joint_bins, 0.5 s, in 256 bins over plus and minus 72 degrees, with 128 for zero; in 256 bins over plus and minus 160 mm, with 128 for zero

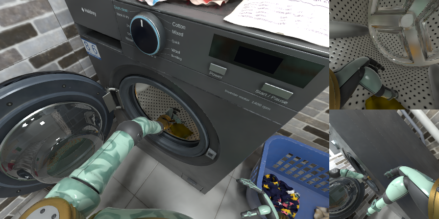R joints 49 52 42 59 56 -95 -85, 287 -200 363, -15 99 4, 98 15 13, 81, tips 13 -10 103, 18 89 104, 3 90 105. L joints 79 -2 9 46 -16 26 61, 585 81 319, 41 -64 -65, -85 -52 -2, 42, tips 13 -2 105, 13 -77 106, 5 -37 62. Torso joints 214. Camera 127 21 948, 59 19 -78, 30 -95 0

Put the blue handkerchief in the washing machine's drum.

128 128 128 128 128 128 128 255 128 128 128 128 128 128 128 128 128 134 129 127 139 130 133 126 134 128 128 128 128 128 128 128 128 128 128
